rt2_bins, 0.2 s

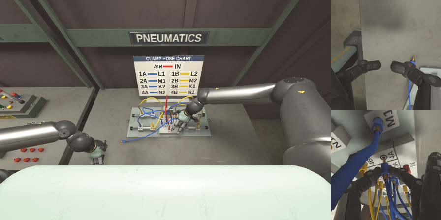R 486 -88 103, 8 32 -94, -96 28 1, 8, tips 0 -15 143, 23 83 143, 0 10 144, -23 78 145. L 263 368 113, -1 1 -100, 100 3 -1, 15, tips 0 17 129, 23 -103 129, 0 -16 130, -23 -102 129. Base. Head 0 57. Camera 124 1 816, 54 0 -84, 0 -100 0

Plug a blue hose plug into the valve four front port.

0 128 128 128 128 128 119 255 128 128 128 128 128 128 128 128 128 128 128 128 128 128 128 128 128 128 225 128 128 128 128 128 128 128 128 128 128 128 128 128 128 128 128 128
